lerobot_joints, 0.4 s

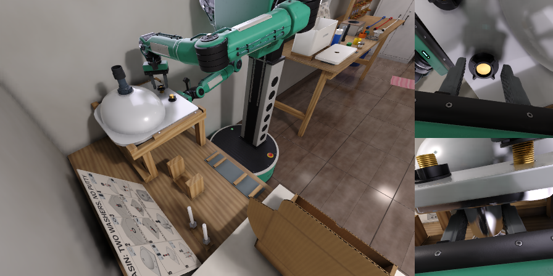R joints -22 -6 -12 108 16 10 -25, 513 -126 176, 99 9 12, 9 -100 -1, 44. L joints 82 -6 -95 80 83 -85 140, 506 -178 260, 0 0 -100, 80 -60 -1, 50. Torso joints 703. Base. Camera 879 667 751, -43 -56 -70, -76 65 -5
{"right_j1.pos": -21.7, "right_j2.pos": -5.6, "right_j3.pos": -11.9, "right_j4.pos": 108.1, "right_j5.pos": 16.0, "right_j6.pos": 10.4, "right_j7.pos": -25.2, "right_grip.pos": 40, "left_j1.pos": 82.3, "left_j2.pos": -6.0, "left_j3.pos": -95.2, "left_j4.pos": 80.0, "left_j5.pos": 83.2, "left_j6.pos": -84.6, "left_j7.pos": 139.9, "left_grip.pos": 45, "t1.pos": 703.4, "forward.pos": 0.0, "left.pos": 0.0, "turn_left.pos": 0.0}

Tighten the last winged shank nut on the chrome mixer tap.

{"right_j1.pos": -21.7, "right_j2.pos": -6.0, "right_j3.pos": -11.7, "right_j4.pos": 107.9, "right_j5.pos": 15.8, "right_j6.pos": 10.9, "right_j7.pos": -25.4, "right_grip.pos": 23, "left_j1.pos": 82.0, "left_j2.pos": -6.0, "left_j3.pos": -95.1, "left_j4.pos": 80.1, "left_j5.pos": 83.0, "left_j6.pos": -84.7, "left_j7.pos": 150.4, "left_grip.pos": 45, "t1.pos": 705.4, "forward.pos": 0.0, "left.pos": 0.0, "turn_left.pos": 0.0}
